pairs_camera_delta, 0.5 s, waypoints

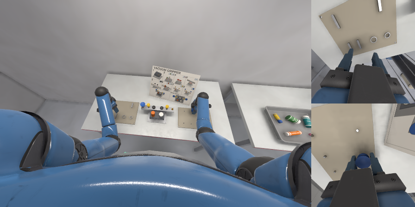R 347 67 961, 0 51 86, 10 -85 51, 41. L -337 45 848, 0 51 86, 81 50 -30, 59. Base. Head 6 59. Camera 894, 0 -51 -86

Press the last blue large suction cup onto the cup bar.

R: position x=+0 y=-5 z=-9 rotation rx=+0.0 ry=-0.2 rz=-0.1 grip=-40 | L: position x=+0 y=+0 z=+0 | base forward=+0 left=+0 turn_left=+0.0
